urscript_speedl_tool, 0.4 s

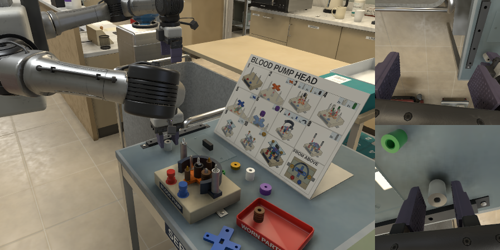R -70 529 862, 0 100 0, -92 0 -38, 38. L -62 313 1098, 0 100 0, 38 0 -92, 94. Base. Camera 563, 0 48 88, 100 1 0

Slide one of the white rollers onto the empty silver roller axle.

speedl(in_tool([0.000, 0.000, 0.000, 0.00, 0.00, 0.00]), a=5) # right
rq_move(255) # right
speedl(in_tool([0.000, 0.000, 0.000, 0.00, 0.00, 0.00]), a=5) # left
rq_move(0) # left
set_base([0.000, 0.000, 0.000])
